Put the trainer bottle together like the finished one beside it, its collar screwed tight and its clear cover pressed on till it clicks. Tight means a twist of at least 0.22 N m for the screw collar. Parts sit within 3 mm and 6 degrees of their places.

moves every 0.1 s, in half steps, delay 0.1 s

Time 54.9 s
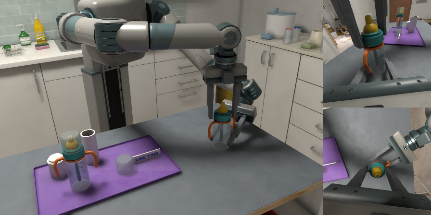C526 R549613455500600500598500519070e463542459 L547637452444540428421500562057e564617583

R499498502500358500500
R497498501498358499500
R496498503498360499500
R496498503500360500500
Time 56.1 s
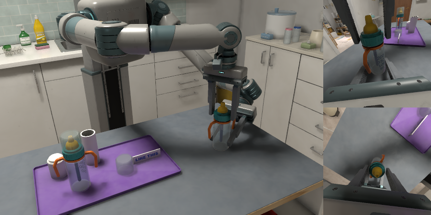C526 R549613455500600500414500551067e464545459 L547637452444540428421500562057e564617583

R496498503500402500500
R496498503500438500500
R499498502500468500500
R499498502
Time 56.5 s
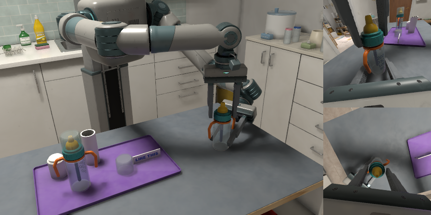C526 R549613455500600500400500502067e464545459 L547637452444540428421500562057e564617583

hold
hold
hold
R497498501500500500481 L499498502501500498490
hold
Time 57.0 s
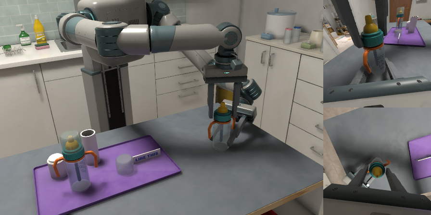C526 R549613455500600500400500499067e464545459 L547637452444540428421500562057e564617583

hold
hold
R497498501500514500500
R499498502500536500500
R499498502500570500500e504492505
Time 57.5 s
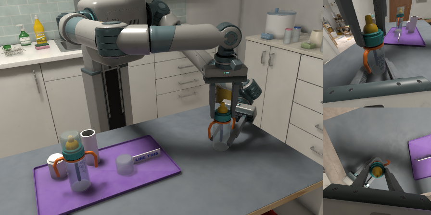C526 R549613455500600500400500500056e464545459 L547637452444541428421500562056e564617583

R498498504500600500500
R496498503500622500500
R496498503500634500500
R497498501500638500500
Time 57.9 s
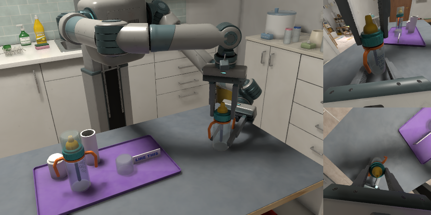C526 R549613455500600500412500547056e463544459 L547637452444541428421501562056e564617583

R497498501500640500500
R497498501499640502500
R497498501499640502500
R497498501499640502500
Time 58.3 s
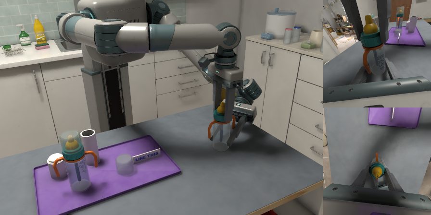C526 R549613455501600500471500596056e463543459 L547637452444541428421501562056e564617583

R496498503499640502500
R496498503499640502500
R496498503499640502500
R496498503502642501500
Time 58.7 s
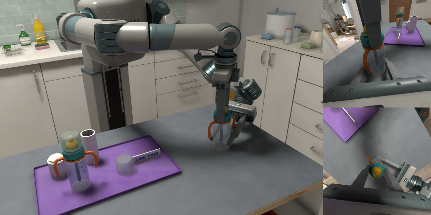C526 R549614455501600500548500588056e463543459 L547637452444541428421501562056e564617583

R497498501502642501500
R496498503502640501500
R498498504501640503500
R498498504501640503500
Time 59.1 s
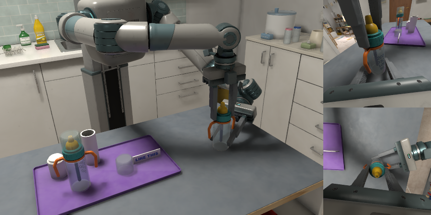C526 R549614455501600500597499526056e463542458 L547637452444541428421500562056e564617583

R498498504501640503500
R496498503502632501500
R496498503502618501500
R496498503502596501500
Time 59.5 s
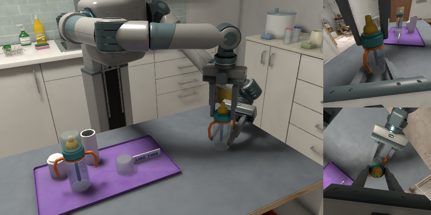C526 R549614455501600500587499450056e463542459 L547637452444541428421500562056e564617583

R496498503502576501500
R499498502502552501500 L497498501500498500500
R499498502500532500500 L498498499
hold
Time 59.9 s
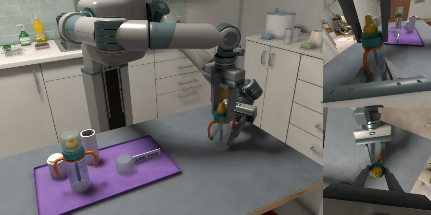C526 R549614455501600500556500417056e463541459 L547637453442541429423500563056e564616582

R497498501500512500500
hold
hold
hold
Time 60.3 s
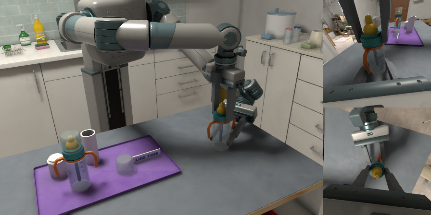C526 R549614455500600500552500414056e463541459 L547637452442541430423500564056e564616582

hold
L501498498
hold
hold
R499498502500506500517
L501498498
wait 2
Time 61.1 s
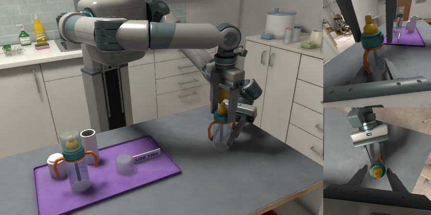C526 R549614455500600500550500414073e463541459 L547637452444541428421500562056e564617583

R494490499
R488474498500500500500 L497498501
R466460491500498500500
R434454479500494500500
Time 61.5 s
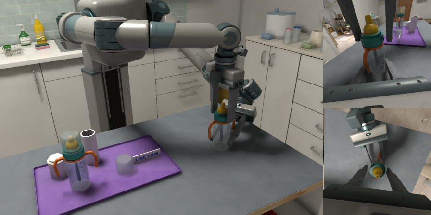C526 R549613454500600500549500413073e463541459 L547637452444541428421500561056e564617583

R402464466500490500500
R379480459500488500500
R370496456500488500503
R365504456500488500500
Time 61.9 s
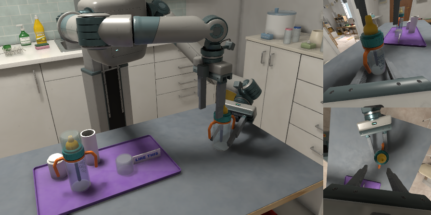C526 R536607450501600500553499415073e450537452 L547637452444541428421500561056e564617583

R365508456502488501500
R365510456502486501500
R365510456502486501500e377504476
R365510456501484503500
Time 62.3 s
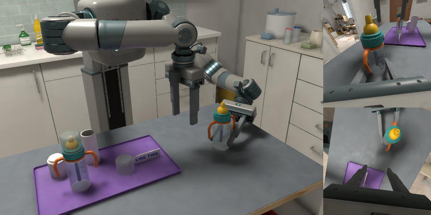C526 R514608442501600500559499419076e428538444 L547637452444541428421500561056e564617583

R365510456499486502500
R365512456499486502500
R368520455500486500500
R371530457502486501500
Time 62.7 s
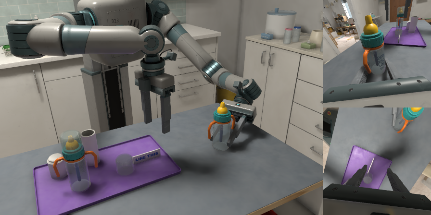C526 R492610434501600500566499425076e406539442 L547637452444541428421500561056e564617583

R385548461502488501500
R405566470499488502500
R432572480499490502500
R461566488
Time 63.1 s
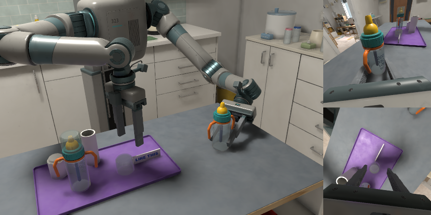C526 R472617427501600500571500430076e388543443 L547637452444541428421500561056e564617583

R481546497
R494526499
hold
hold
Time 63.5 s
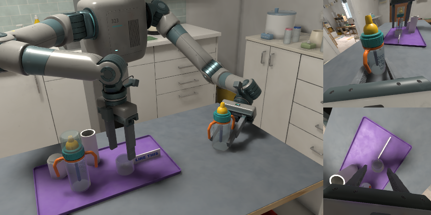C526 R467627425500600500573500432076e384547443 L547637452444541428421500562056e564617583

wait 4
R503496504
hold
hold
hold
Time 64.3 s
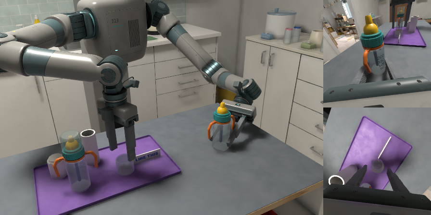C526 R467627425500600500573500432076e384548443 L547637452444541428421500561056e564617583

hold
R503512504e510500498
R503528504500498500496
R503548504
R503558504
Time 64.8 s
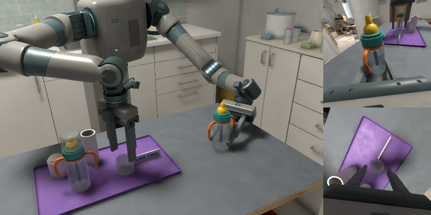C526 R468629425500600500573500432072e385548443 L547637452444541428421500561056e563617583

R501556503
R501546503
R501528503
R501512503498500499497
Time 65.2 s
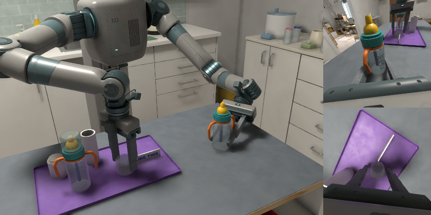C526 R468638425500600500574500432072e386552443 L547637452444541428421500562056e563616583

R501502503498500499497
hold
hold
R499498502500500500476
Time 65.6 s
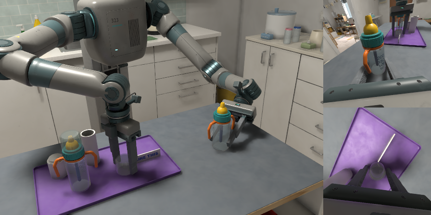C526 R468640425500600500574500433069e386553443 L547637452444541428421500561056e563616583

hold
hold
hold
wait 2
R501480503
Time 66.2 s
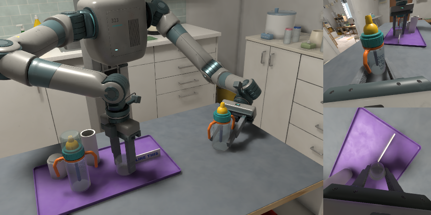C526 R468640425500600500574500433055e386553443 L547637452444541428421500561056e563616583

R504460505
R514428508
R526404511
R547392518e540452494 Le500498496
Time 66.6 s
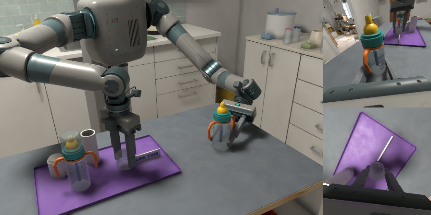C526 R469633426501600500574499433055e386551443 L547637452444541428421500561056e563616583

R566390526
R582398532
R594408536
R603420541
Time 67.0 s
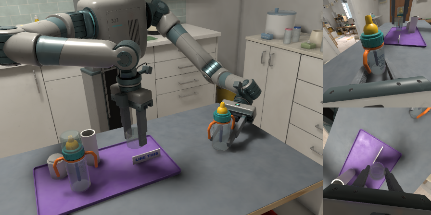C526 R480616429500600500574500432055e393543442 L547637452444541428421500561056e564617583

R608430544
R614438545
R616444546
R619446545e624468518
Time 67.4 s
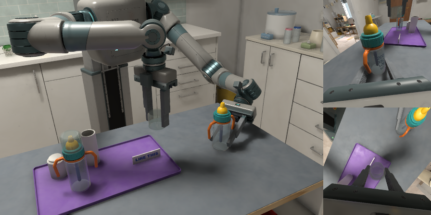C526 R498605436500600500574500433055e410537442 L547637452444541428421500561056e564616583

R619446545
R618446547
R618448547
R621452546
